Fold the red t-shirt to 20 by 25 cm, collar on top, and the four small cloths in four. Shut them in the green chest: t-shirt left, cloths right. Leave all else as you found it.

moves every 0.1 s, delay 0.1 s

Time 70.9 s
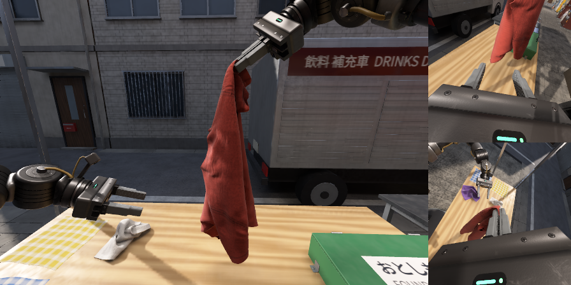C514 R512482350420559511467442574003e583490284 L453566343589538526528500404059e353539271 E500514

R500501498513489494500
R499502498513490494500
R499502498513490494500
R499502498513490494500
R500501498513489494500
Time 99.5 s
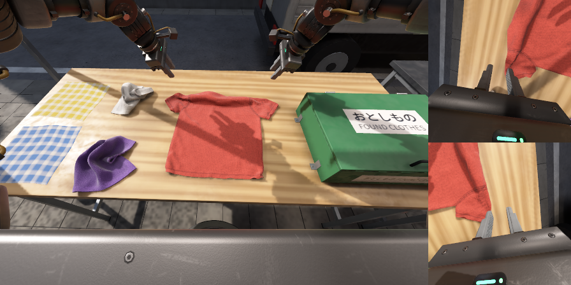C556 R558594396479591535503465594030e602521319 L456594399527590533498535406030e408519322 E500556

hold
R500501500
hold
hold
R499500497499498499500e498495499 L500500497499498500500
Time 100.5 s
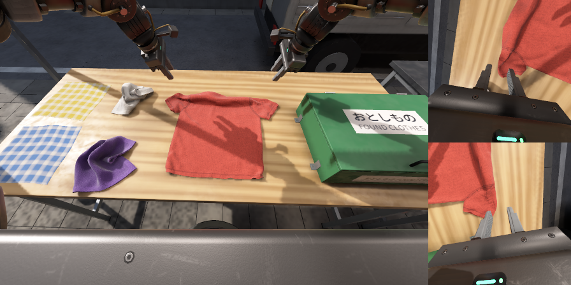C556 R557593391479593530492468594033e603517317 L457593393522593531509530405034e407516320 E500556

R496502480497485496500 L501502478494485501500
R495502479497485496500 L500502477494485502503
R496503477497485496500 L501503476493485502500e504494498
R495504476497486496504 L502504475493485501500e504494498
R495505475497485496500 L501505474493484501500
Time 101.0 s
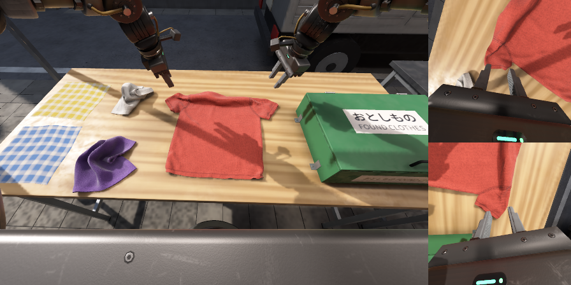C556 R555594380479596520466474590036e604515315 L457594382513596525533520408037e408514320 E500556

R494505474497485496500 L501505474494485501504
R494506473497485496500e499492497 L501506473494485502500
R494506472496486496503 L501507472493485502500
R494506472496486496500 L502506472493485501500
R493507471497486496500 L502507472493485501503
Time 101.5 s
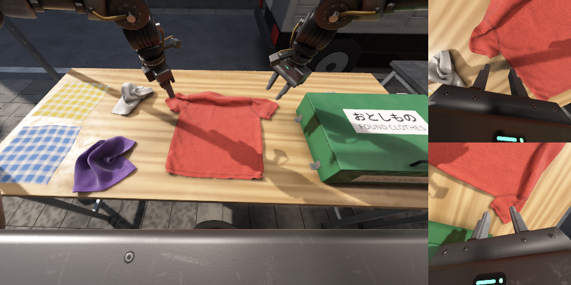C556 R552597367482598510442482580043e604511314 L458597368505598517557511418041e408513319 E500556

R493507470497485497500 L501507471493485501500
R493507469497485497504 L502508470493485502500e502498500
R493508468497485496500 L502508469494484502500e502498500
R493509468497485496500 L502508469494484502504e501500500
R493510468496486496500 L501509469493484501500e501497499
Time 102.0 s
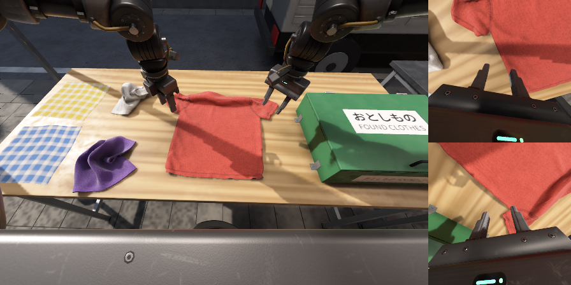C556 R549601352487599501423490563047e603510313 L459601354499600506576505436044e409513320 E500556

R492509468496486496503 L500510469493485501500e501496498
R492509467497485496500 L501510468493485501500e499500500
R492510465497485496500 L502510466493485501500
R491511463496486498500 L502510465494485501500
R490513459495485500500e492502504 L502513462494485501500
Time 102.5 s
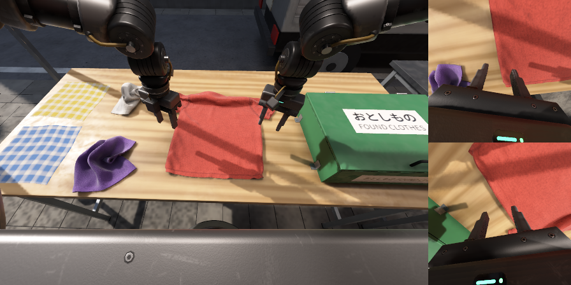C556 R545606335495600493409499541050e598509315 L459606337497600494591500459048e408513320 E500556

R489516454495485501500 L502517457494485501500
R488519451495485501500 L502519455494485501500
R488523452494485501500 L502523456494485501500
R490526459494486501500 L502526463495485501500e499522507
R494527472495488501500 L501527474496488501500e500522507
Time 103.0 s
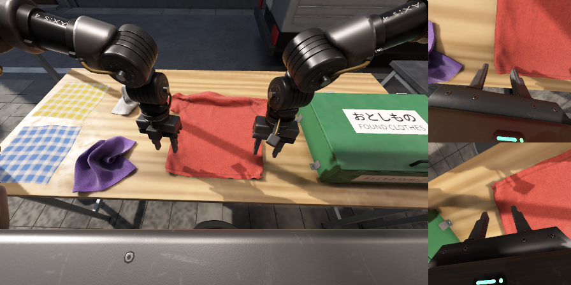C556 R540615312498599484401501515050e593513319 L460615316498599484599499484048e406522322 E500556

R497527484497492501500 L500526485497492501500e502520506
R499523493 L500523493498496500500
R500519497500499500500 L500519498
R500511499 L500511499
hold
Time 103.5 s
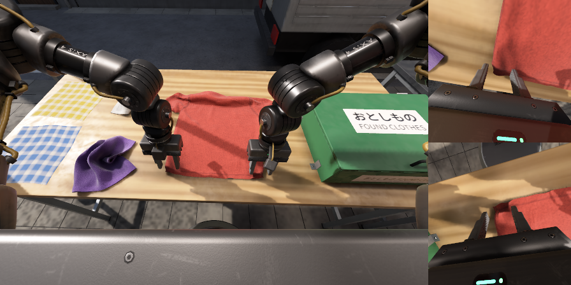C556 R538627303499598479400500503050e588523324 L461627308500598479600500497048e406531325 E500556

hold
hold
hold
hold
R500500500 L500501500
R500501500 L500502500
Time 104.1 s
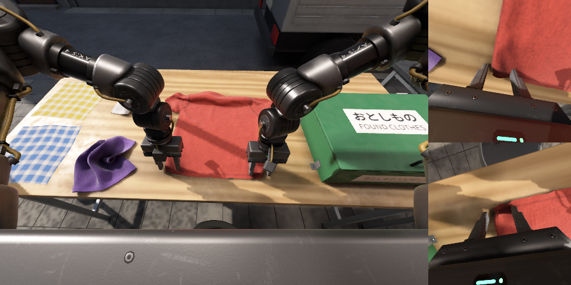C556 R538628303500598479400500503050e588524325 L461628308500598479600500497048e406532325 E500556

R500502499 L500502500
R500502499500500500488 L500502500500500500489
R498501500 L502502499
R496501500500500500475 L504501499500500500477
R495500500 L505500499
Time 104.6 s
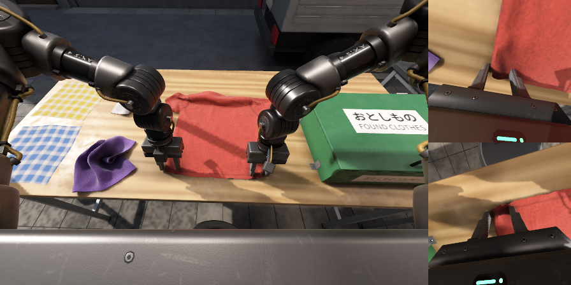C556 R537629303500598479400500503034e588525325 L461629308500598479600500497037e407533325 E500556

R495500500500500500490 L505500500500500500490
R495501500500500500490 L505501500500500500490
R495502500500500500491 L505502499500500500490
R495502500500500500493 L505503499500500500492
R495502499500500500495 L504503499500500500495
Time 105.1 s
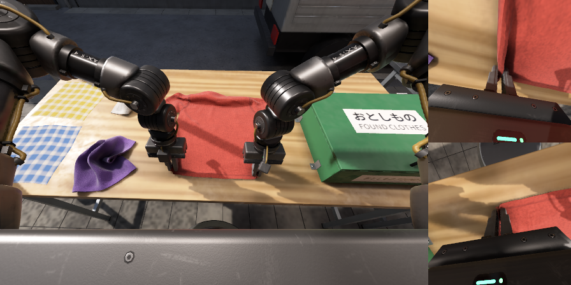C556 R535629303500598479400500503006e585525326 L464629308500598479600499497006e409534326 E500556

R497502499 L503502499
hold
hold
L500502500
L500502500500500500490
hold
